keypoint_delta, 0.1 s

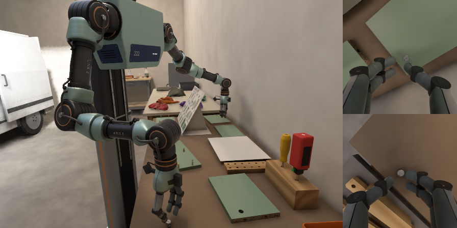R -26 412 474, 0 100 0, 57 0 82, 20, tips 0 -19 146, 12 18 147, -12 18 146. L 367 392 1399, -1 100 0, 52 0 86, 13, tips 0 16 146, 12 -15 147, -12 -15 147. Base. Camera 458, -1 25 97, 100 4 0

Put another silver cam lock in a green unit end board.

R496500500500500501502500499t500500499i500500499m500500500 L500500500t500500499i500500500m500501500 B500500500
